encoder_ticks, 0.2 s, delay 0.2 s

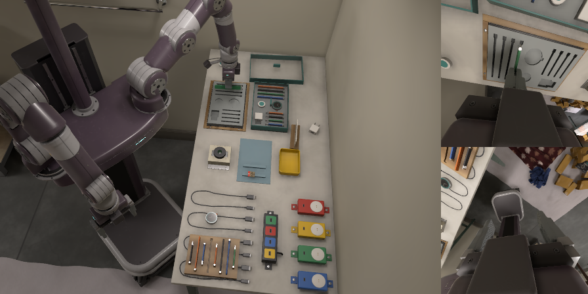R joints -10 -3 38 116 1 29 9, 319 -135 1054, 0 0 -100, 0 -100 0, 94. L joints 93 62 -14 119 2 13 -50, 34 570 899, 1 -1 -100, 71 -71 1, 3. Torso joints 803. Base. Camera 853 -194 2146, -41 36 -84, 66 75 0
1937,2009,2486,3372,2057,2376,2150,94,3110,2751,1891,3400,2069,2198,1478,3,803,0,0,2048

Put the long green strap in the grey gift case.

1936,2010,2487,3371,2056,2375,2153,94,3126,2776,1892,3360,2051,2210,1452,0,803,0,0,2048
